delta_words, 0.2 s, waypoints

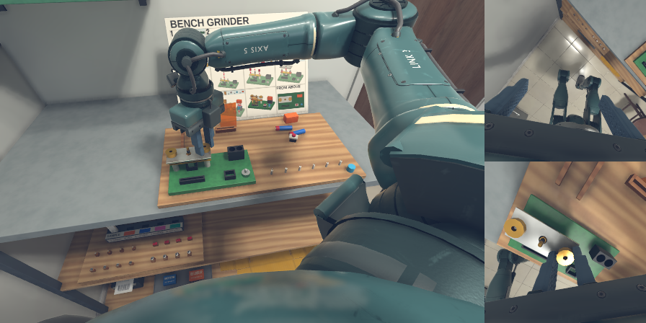R -88 346 387, 0 100 0, 57 0 82, 24. L -361 101 68, 0 100 0, 76 0 65, 110. Base. Head -40 46. Camera 441, 0 72 70, 100 0 0

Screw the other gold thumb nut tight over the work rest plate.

R down 1 near 1 cw 21 close 24 L right 0 B500500500
